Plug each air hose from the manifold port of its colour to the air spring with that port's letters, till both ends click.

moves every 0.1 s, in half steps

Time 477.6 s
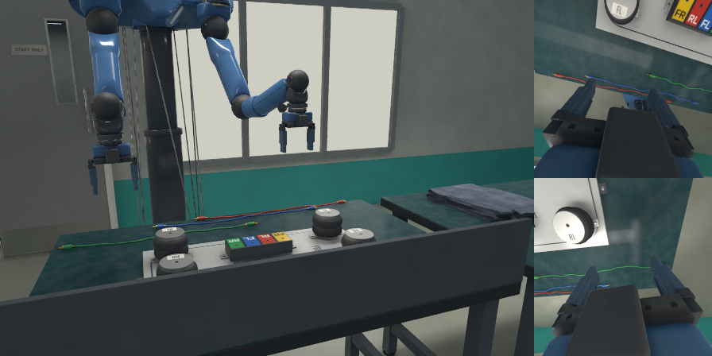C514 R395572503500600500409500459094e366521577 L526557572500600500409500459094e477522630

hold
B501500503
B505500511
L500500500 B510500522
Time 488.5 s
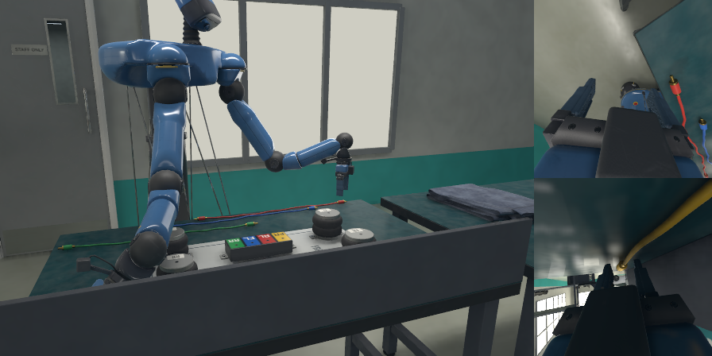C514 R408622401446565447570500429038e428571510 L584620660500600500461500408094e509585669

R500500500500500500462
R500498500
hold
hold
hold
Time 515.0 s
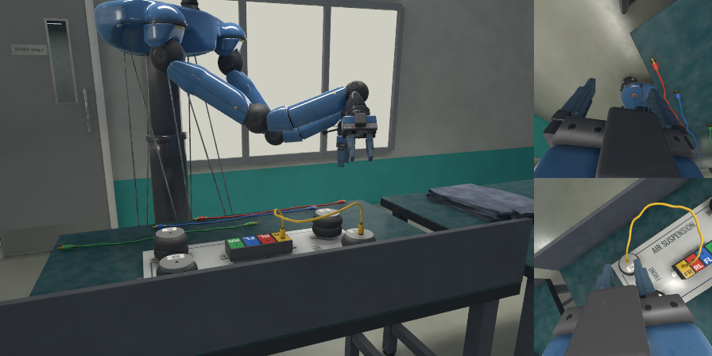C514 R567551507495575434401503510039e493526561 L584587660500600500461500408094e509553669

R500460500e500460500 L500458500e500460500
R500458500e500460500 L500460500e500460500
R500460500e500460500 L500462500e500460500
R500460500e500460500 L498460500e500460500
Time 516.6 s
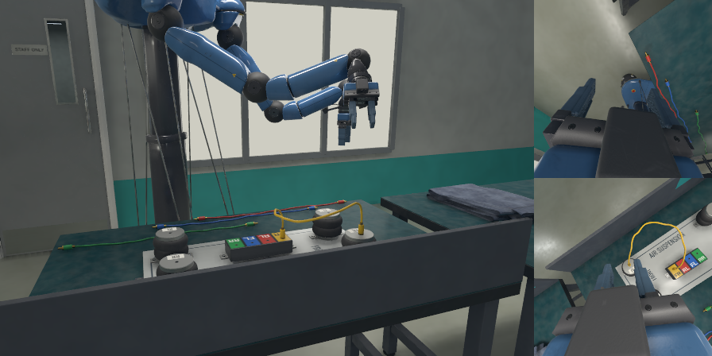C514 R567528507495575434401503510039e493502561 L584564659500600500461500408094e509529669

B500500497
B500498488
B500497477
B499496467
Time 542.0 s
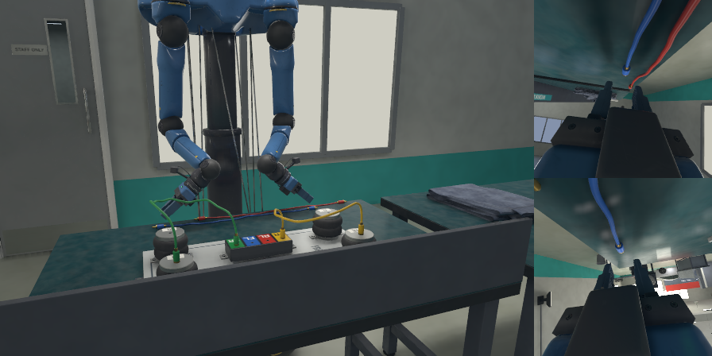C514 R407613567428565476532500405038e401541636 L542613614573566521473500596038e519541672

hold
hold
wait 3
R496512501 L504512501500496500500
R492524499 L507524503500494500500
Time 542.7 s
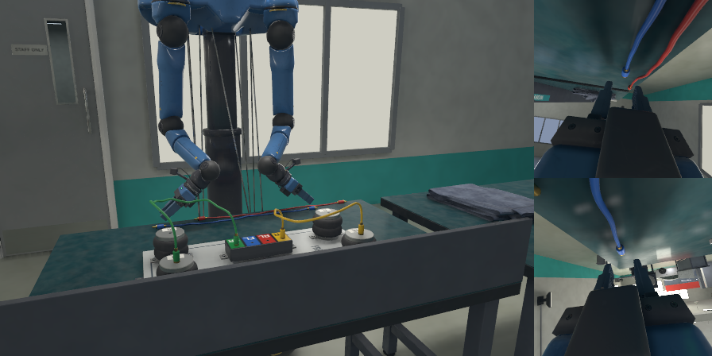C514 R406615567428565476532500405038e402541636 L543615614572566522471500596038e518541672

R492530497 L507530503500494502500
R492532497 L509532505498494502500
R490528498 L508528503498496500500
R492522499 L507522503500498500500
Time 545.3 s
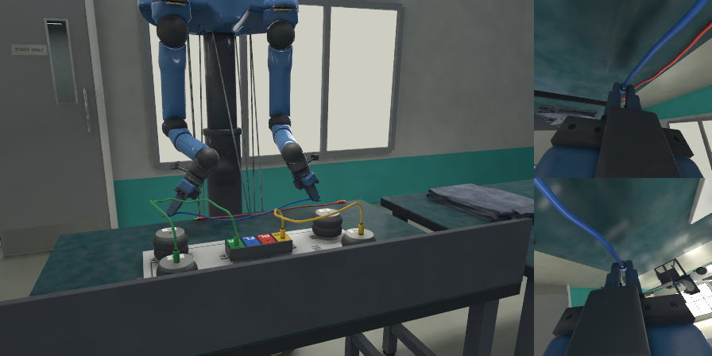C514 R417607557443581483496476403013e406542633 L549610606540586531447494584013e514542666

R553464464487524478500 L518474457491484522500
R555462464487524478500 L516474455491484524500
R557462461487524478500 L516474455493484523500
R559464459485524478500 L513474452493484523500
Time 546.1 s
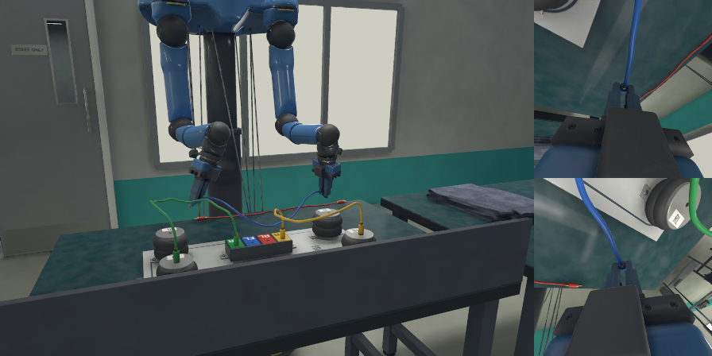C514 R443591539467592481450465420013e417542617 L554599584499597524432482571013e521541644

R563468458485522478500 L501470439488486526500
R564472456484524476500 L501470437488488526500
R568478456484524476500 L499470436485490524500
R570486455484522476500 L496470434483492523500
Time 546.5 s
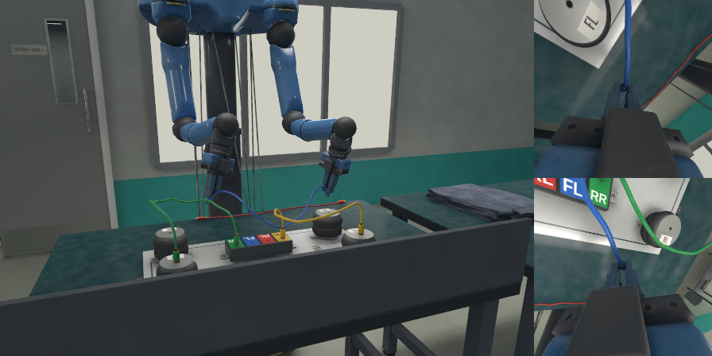C514 R458585529479594474431467435013e423541609 L553592569478597513430475567013e528538633

R568492456484522476500 L496472434481494521500
R566500456482520476500 L495476438477496520500
R566506456482520474500 L495480440475498520500
R565512458482520474500 L495486442474498518500
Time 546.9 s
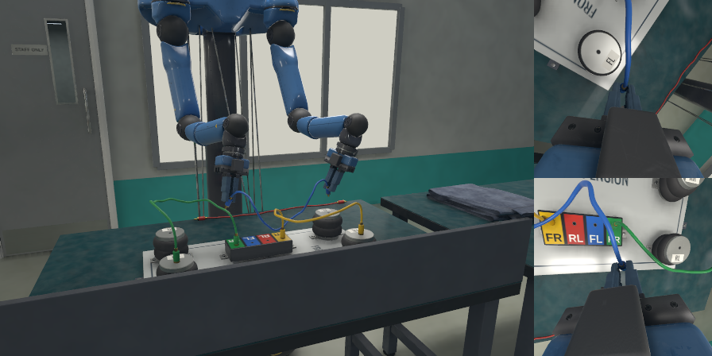C514 R471586520490593466418473450013e428539603 L553587557464593498432475569013e533535627

R561518459480520475500 L496490444474500514500
R557524459480518475500 L497498450471502512500
R551528462480518475500 L497502454471502510500
R539532466480518477500 L498506462471502508500
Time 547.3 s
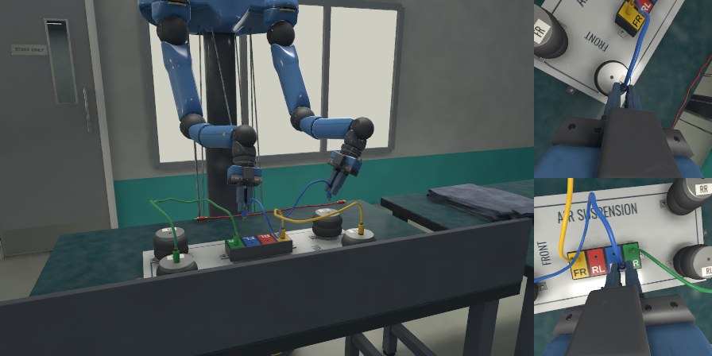C514 R484591511501588453407484467013e432538600 L552587545455587480435484574013e536534625

R532534471478516477500 L497510468471502506500
R523536478478516477500 L497514478473502506500
R514534486481516479500 L500512486475502506500
R505524493485510484500 L499508492482500505500
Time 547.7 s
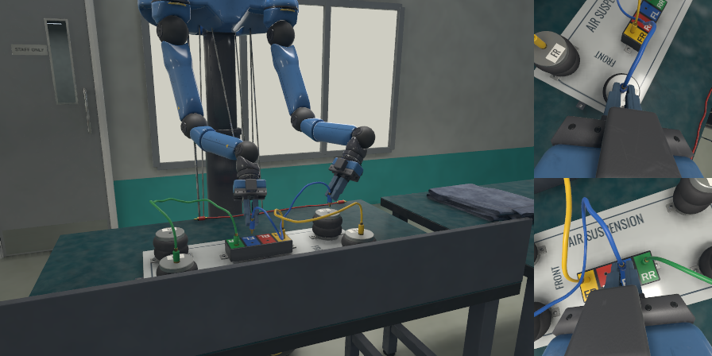C514 R490599505508579439402496481013e433537600 L551589540450578463437496578013e536534627

R500516498491506491500 L497506496490500501500
R498510498495504495500 L498504500494500501500
hold
hold
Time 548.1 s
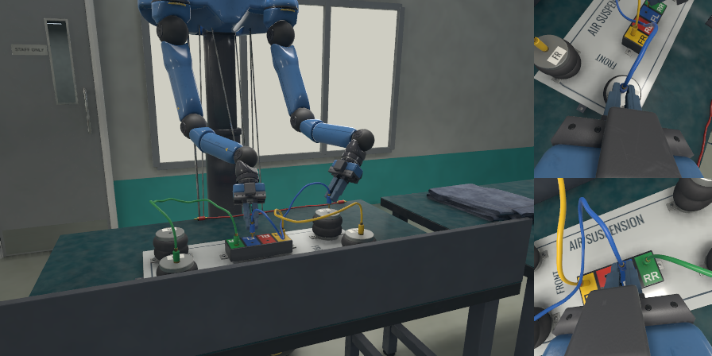C514 R490601505510576436401500484013e432538601 L551591539449575459437500577013e536535628

R500500500498500500500
L500500500
R498500502500500500500
hold
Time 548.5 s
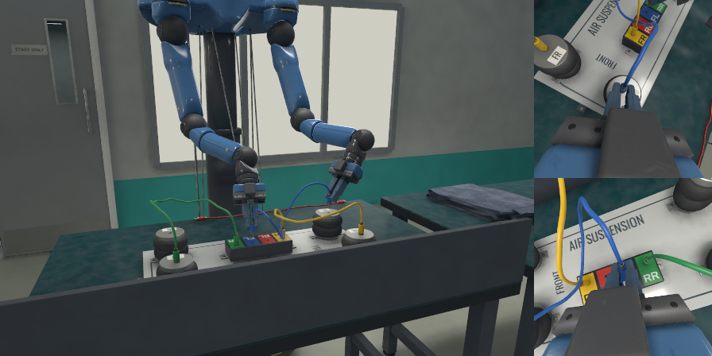C514 R490601505510575435401500484013e432538601 L551591539449576459437499578013e536535628

R500500500
hold
hold
hold
R498508502 L500506500498500500500
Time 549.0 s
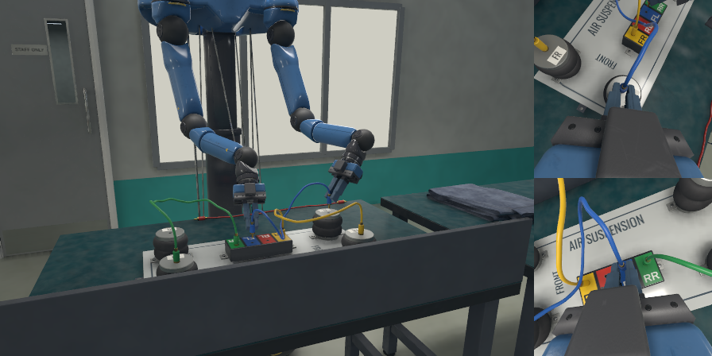C514 R490601505510575435401500484013e432538601 L551591539449576459437499578013e536535628

R498516502498500498500 L500514500496500503500
R498518500 L500516502
R500516500 L500516500
R500514500 L498516500
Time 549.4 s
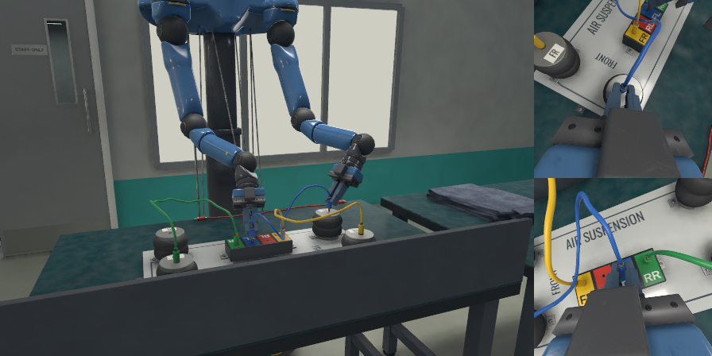C514 R490605505511575434401501484013e433538601 L551594539448574458437500578013e536535628

R500514500 L498514500
R500514500 L500512500
R498518500 L500516500
R500516500
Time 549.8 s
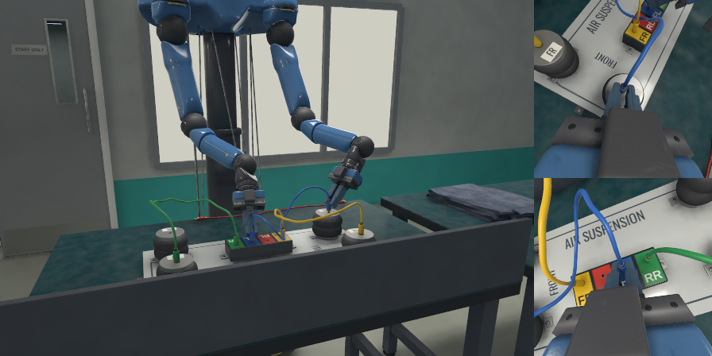C514 R490606505511574433401501484013e433537600 L551596539448574457437501578013e537534627

hold
hold
R498514500504500501500
L500512498
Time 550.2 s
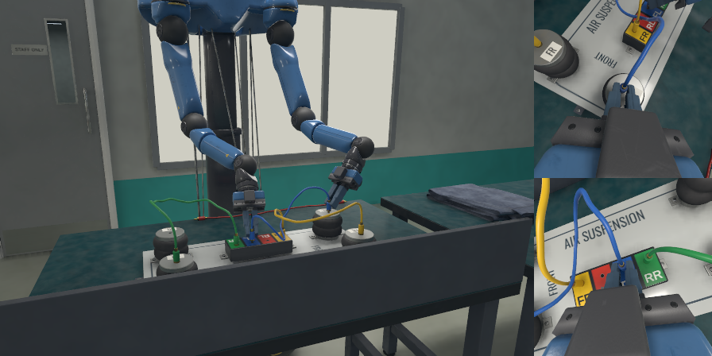C514 R490607505511574433401501484013e433537600 L551596539448574457437500578013e537534627

R498518500504500501500 L500516498
R498522500507500503500 L500518500504500497500
R498528500508500503500 L500524500506500497500
R496534501508500503500 L500530498
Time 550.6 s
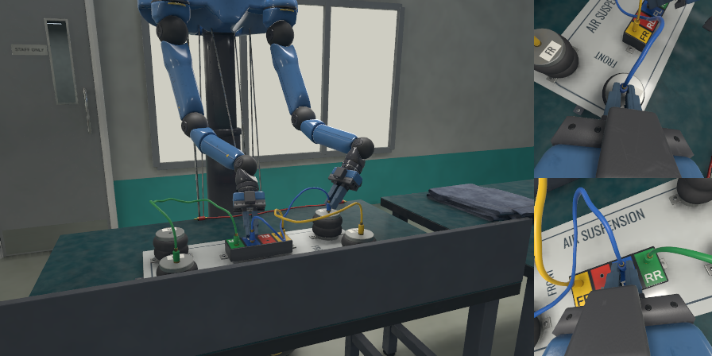C514 R490607505511574434401500484013e434537599 L551596539448574457437501578013e537534626

R494540503508500503500 L500534498508500497500
R494546503511502504500 L500538498510500497500
R494548503513502506500 L500542498
R492550503 L500542498510500497500
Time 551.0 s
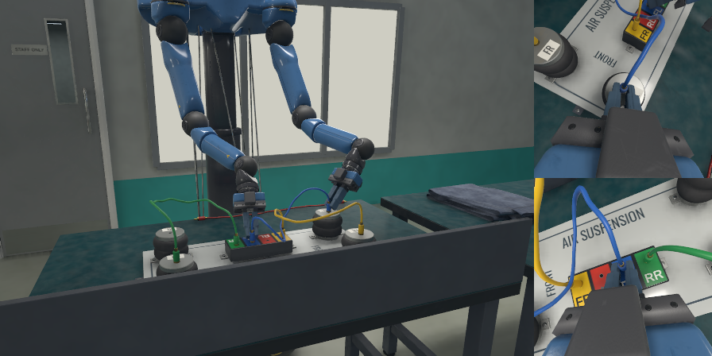C514 R490608505510574434401500485013e435536598 L551597539448574458437500578013e538533625

L500540498
R492546503
R496532503510500502500 L500524500506500497500
R498518502506500501500 L500514500504500497500
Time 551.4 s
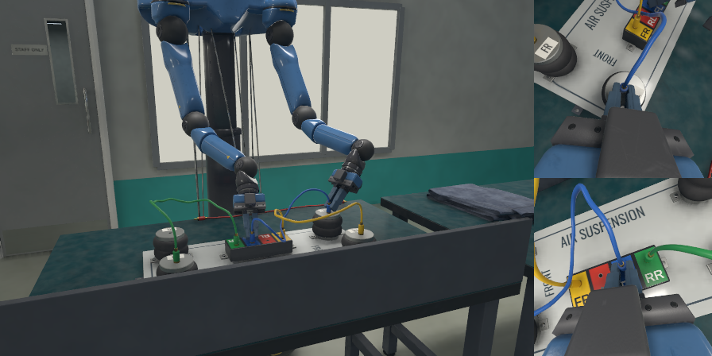C514 R490609505510575434401500485013e435536598 L551598539448574458437500578013e538533625

R498510502502500500500 L500506500502500500500
R500502502 L500500500500500500500
R500500502
R500500502500500500500 L500498500
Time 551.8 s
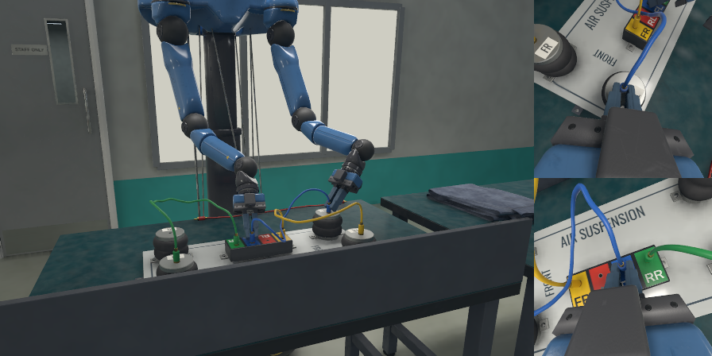C514 R490609505510575435401500485013e434537599 L551598539448574458437500578013e537534627

hold
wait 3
R500500502500500500515 L500498500498500500515
hold
hold
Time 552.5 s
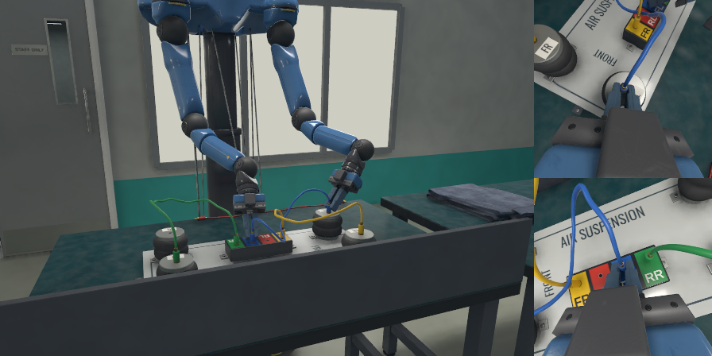C514 R490609505510575434401500485013e434537599 L551598539448575458437500578013e537534627

hold
hold
R500500500 L500502502
R499492506 L505496505
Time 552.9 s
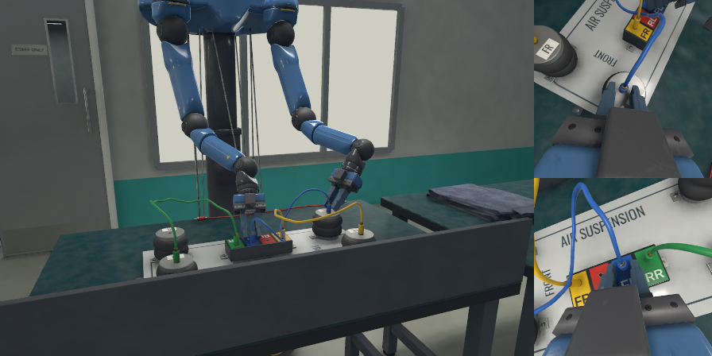C514 R490609505510575434401500485028e434537599 L551598539448574458437500578028e537534627

R497478519 L512484510
R493460537500500500510 L521470517500500500510
R492440554 L530456528
R488434558503496504500 L535446533502500498500
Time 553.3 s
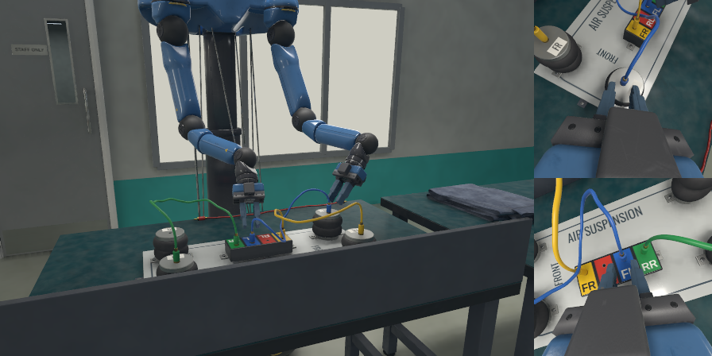C514 R489600513510575434401500485033e428540607 L556592543448574458437500578028e537535630

R488442554508488513500 L538446535503502493500
R485452549511482519500 L535452533506502487500
R483462547513478522500 L527464534511504480500
R477468548514476524500 L518474540515504476500
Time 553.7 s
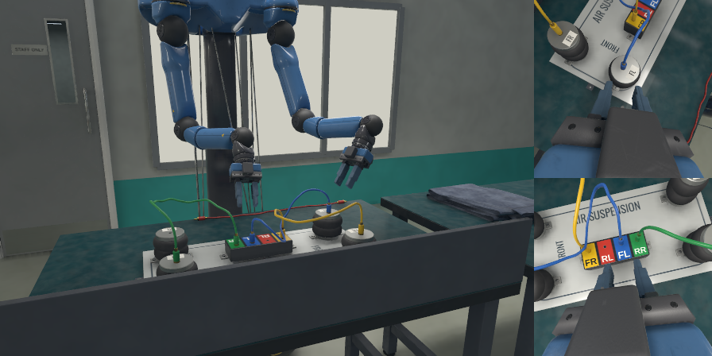C514 R486590523509580440404492474038e422542614 L563582550454580461438503578038e537536633

R471468549514476526500 L511476547514504474500
R467470551514476526500 L508476553514506474500
R465472554514476524500 L507478560514506474500
R464476556514478524500 L507482564514506474500
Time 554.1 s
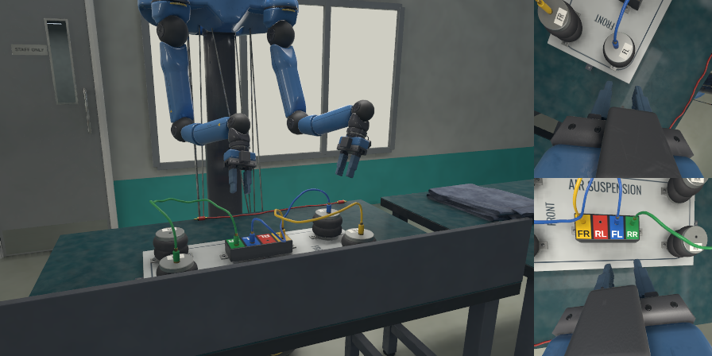C514 R479582536503587451415477453038e418542618 L566576562472592473442507581038e532539638

R464480556514478526500 L508486566514504474500
R462486556516476526500 L506492566514504474500
R462492554516476526500 L506496568514506474500
R462500554516476526500 L504500568516506473500
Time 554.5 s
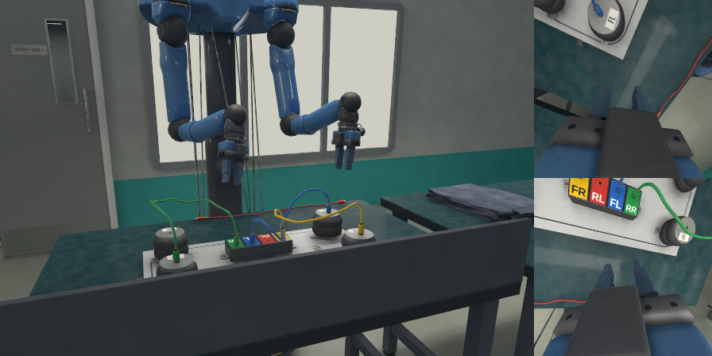C514 R471579547495592460428469438038e414543621 L567574576489598482446509584038e525541646

R463506554514478524500 L504506568516504473500
R463514552514478524500 L504516568514504474500
R467520549516476524500 L504524566514504474500
R467526547516476524500 L505528564516504473500
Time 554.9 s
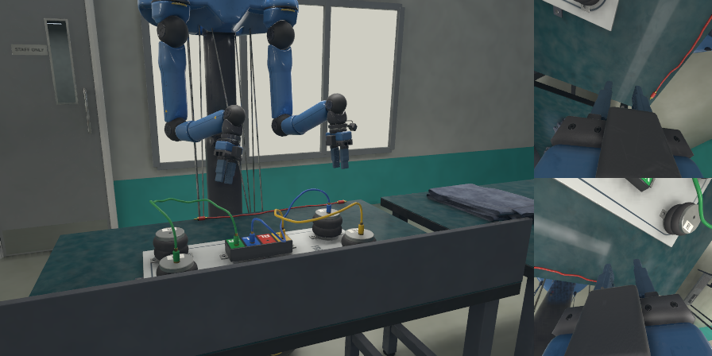C514 R462582560482594470450465421038e410542625 L569577593512599495452510587038e516543657

R468532545514478524500 L505532562516504473500
R470534543514478524500 L505536558514506474500
R472536541516476524500 L505540558515506476500
R469538539516476524500 L505542558517504475500
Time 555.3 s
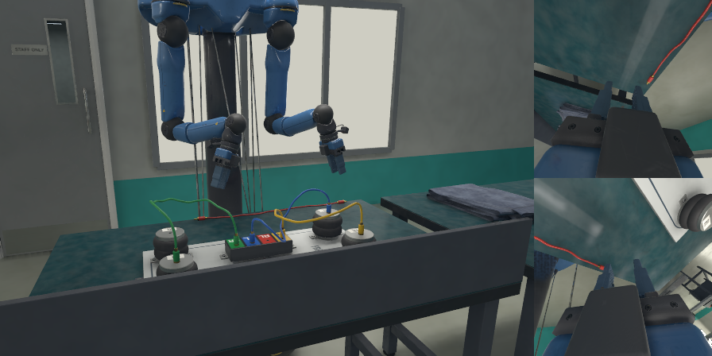C514 R456589570470592476472467410038e406542627 L570585606531595505457509590038e508542669

R471538539514478524500 L506542556516504473500
R473538536514478524500 L506542554514506474500
R475538536516476524500 L504544552514506474500
R475538534516476524500 L506546552514506474500
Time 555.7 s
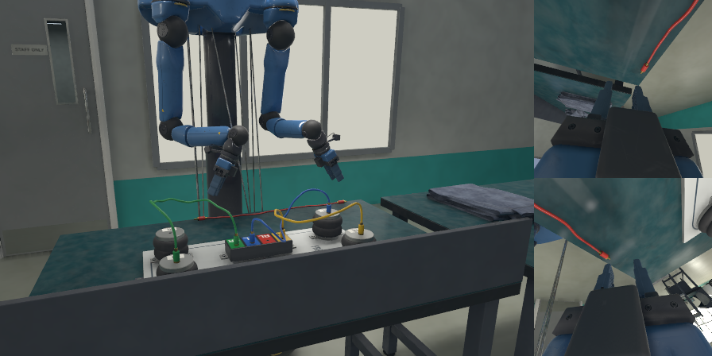C514 R449598579457588479495474403038e404542627 L571594618550585514463506593038e503539680

R474538532514478524500 L508546551514506474500
R476538530514478524500 L507544549514506474500
R477536526516478524500 L509544545514506474500
R479534519515478522500 L512544539512506474500
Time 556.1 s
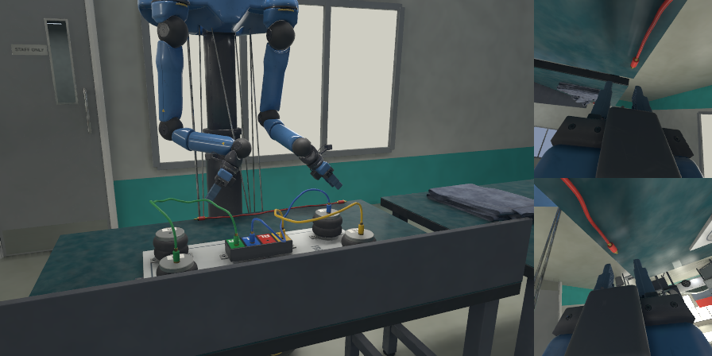C514 R445606585446581480513485402038e404542626 L573603628565573520468504595038e502537686

R480532513515480522500 L512540527511506476500
R485526506511484519500 L511530517510506482500
R492516501508488513500 L509518507506504489500
R496508501505492507500 L505512503503502493500
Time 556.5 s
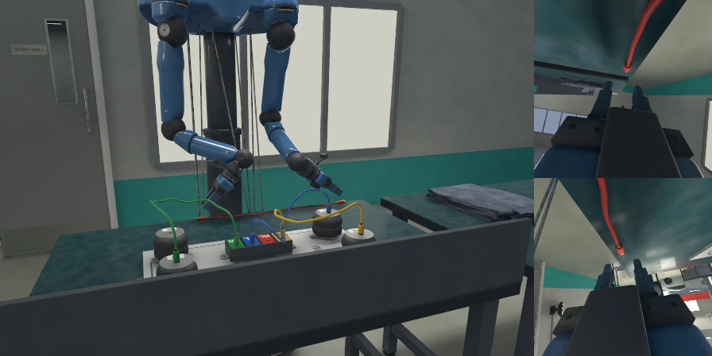C514 R441612587436574479530498405038e407542625 L576612634578559522473501596038e504538685

R498504500 L502506502504500497500
L502502502502500498500
R500500500500500500500 L500500500
R500500500
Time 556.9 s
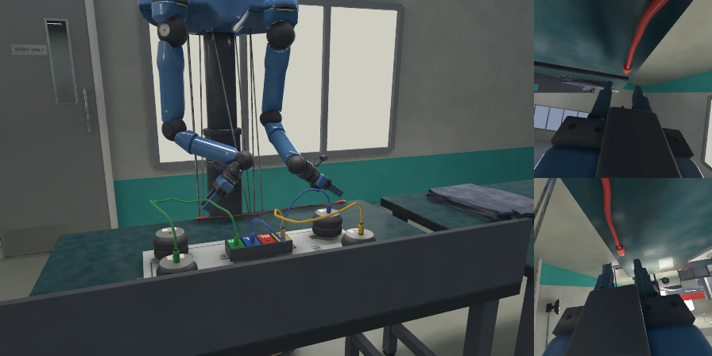C514 R440613587435573478531500405038e407542625 L576613634579557522473500596038e504538685

hold
hold
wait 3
R496512501 L504512501500496502500
R492524499500498500500 L507524505500494502500
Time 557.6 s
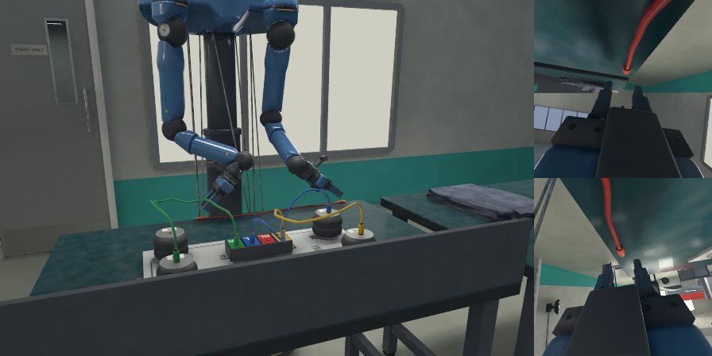C514 R440614587435573478531500405038e408542624 L576614634578558523472500596038e504538684

R492530497 L509530505500492502500
R490532498502498502500 L509532505500492502500
R492528497 L509530505
R494522499 L507524503
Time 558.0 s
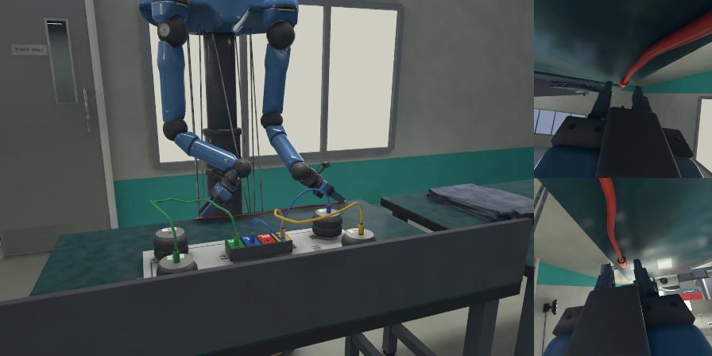C514 R438621587435573478533501405038e409542624 L578621635577558527467500594038e505540678

R496512501 L504512501
R498504500
hold
R500500500500500498462 L500500502500500500462
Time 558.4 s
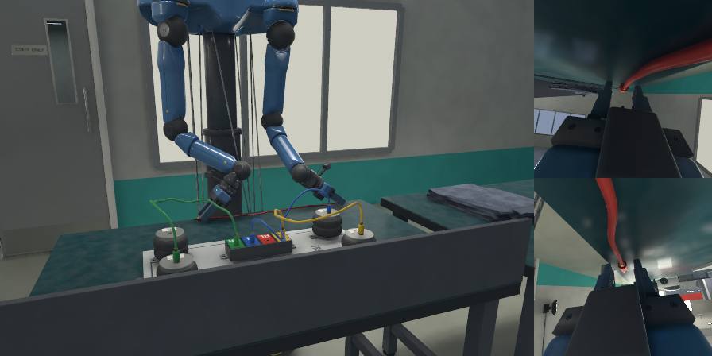C514 R437623587435573478533501405038e409542624 L579622635577558527467500594038e505540677

L500500500
hold
hold
hold
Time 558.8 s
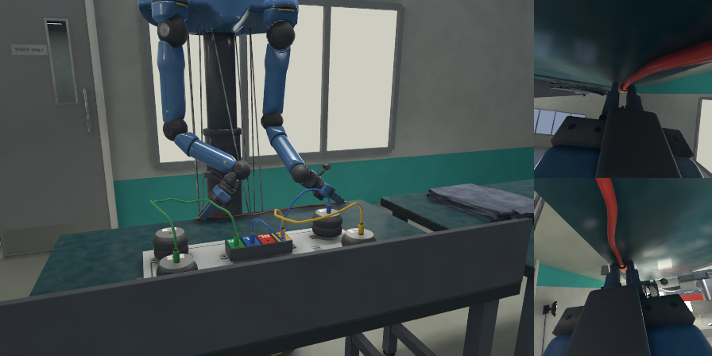C514 R437623587436573478532500405015e409542624 L579622635577558527467500594017e505540677

hold
hold
hold
hold
R500492500500504498500 L498492500496494503500
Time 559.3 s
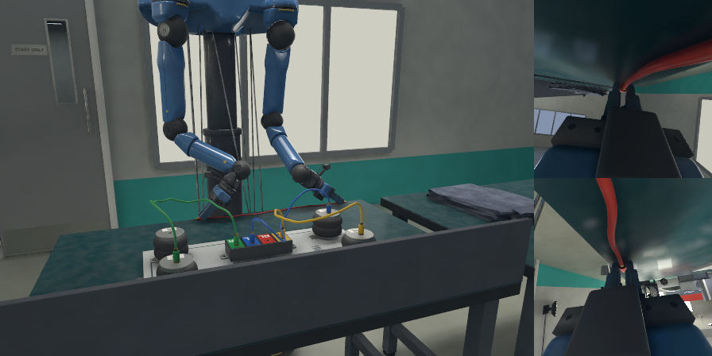C514 R437622587436573478532500405013e409542624 L579622635576559527467500594013e505540677

R502484500501506492500 L498482498491488505500
R501476494502510486500 L497470490485482508500
R502468486504516483500 L493460479481478511500
R504464475505518481500 L489456465479476511500
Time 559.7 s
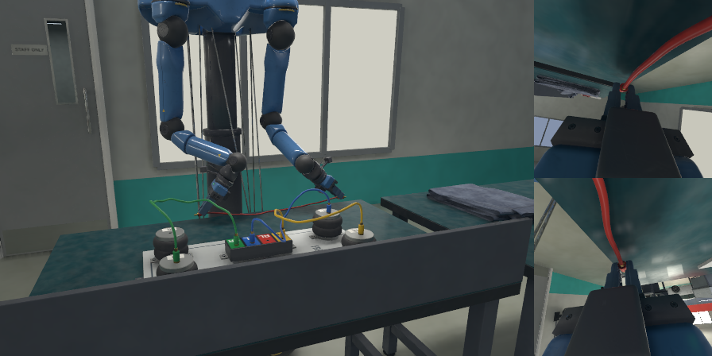C514 R438617585442580485524499403013e405542627 L578616633569566530455507589013e504540678

R505462463505518477500 L485454452478474513500
R503462453505520477500 L481454440478474515500
R500462447503520477500 L478454434478474515500
R501460441503520477500 L471454429478474513500
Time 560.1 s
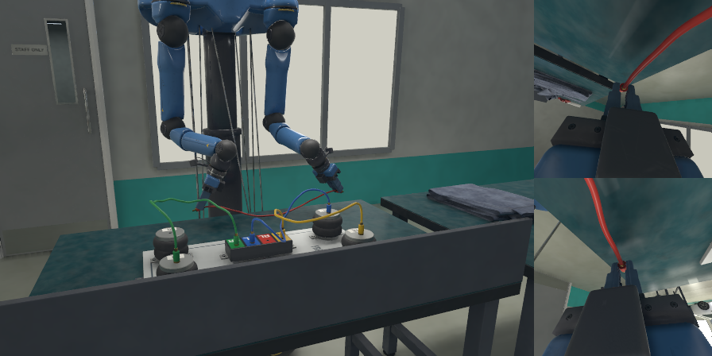C514 R438608574458591497507500400013e405542629 L573604619553579529435516574013e507541673

R501462441503518477500 L467452424476474514500
R501462439503518477500 L462452419476474516500
R499462437503518477500 L457452415478476515500
R499462436503518477500 L455452414478476513500
